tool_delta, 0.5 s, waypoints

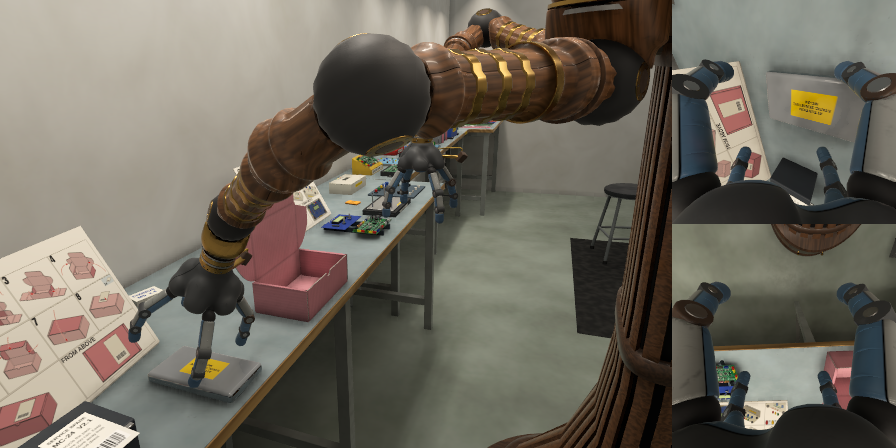R 220 375 1299, 0 100 0, -95 0 -32, 187, tips 0 -104 180, 103 0 180, 0 103 181, -102 0 180. L -297 475 816, -41 89 19, 86 32 40, 178, tips 0 99 179, 99 0 179, 0 -99 179, -99 0 179. Base. Camera 1362, -1 31 95, 100 4 0

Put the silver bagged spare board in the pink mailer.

R500500500500500500492t500504499i496500499m500497499r505500499 L487514535500500500501t500500500i500500500m500500500r500500500 B500500500
